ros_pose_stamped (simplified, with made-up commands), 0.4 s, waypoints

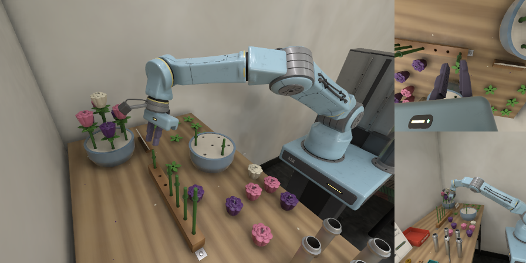R 736 -208 152, 34 11 -94, 32 -95 0, 21. Base. Camera 870 260 482, -45 -71 -54, -85 52 3
pose: {position: {x: 0.7359, y: -0.2078, z: 0.1515}, orientation: {x: -0.970, y: -0.161, z: -0.178, w: 0.029}}
gripper: {position: 0.0207}
base: {forward: 0.0000, left: 0.0000, turn_left: 0.000}

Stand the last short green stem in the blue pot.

pose: {position: {x: 0.7356, y: -0.2084, z: 0.1047}, orientation: {x: -0.970, y: -0.161, z: -0.179, w: 0.027}}
base: {forward: 0.0000, left: 0.0002, turn_left: 0.000}
